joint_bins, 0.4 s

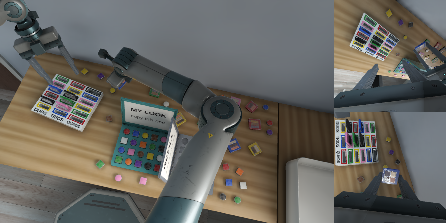R joints 85 26 -98 90 -102 60 4, 705 -47 135, 24 26 -93, 88 -47 10, 57. L joints 91 33 -93 83 115 -84 78, 628 133 240, -26 -31 -91, 52 -84 14, 88. Torso joints 710. Camera 251 -254 978, 38 -2 -93, 14 -99 7

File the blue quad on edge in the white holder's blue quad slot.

122 139 139 151 115 120 195 91 132 118 130 108 152 122 158 176 129
